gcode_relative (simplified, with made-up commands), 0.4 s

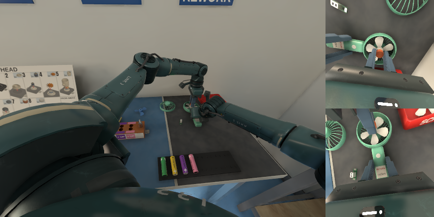R 548 219 22, 40 42 -82, 72 -69 0, 33. L 614 289 45, -1 1 -100, 72 69 0, 21. Base. Head 42 39. Camera 91 57 443, 57 52 -63, 67 -74 0

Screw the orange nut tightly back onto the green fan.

T1 G91 G1 X0.0 Y0.0 Z0.0 A0.0 B0.0 C0.0 S0.0
T2 G91 G1 X0.1 Y0.3 Z-0.3 A0.0 B0.0 C-17.0 S0.0
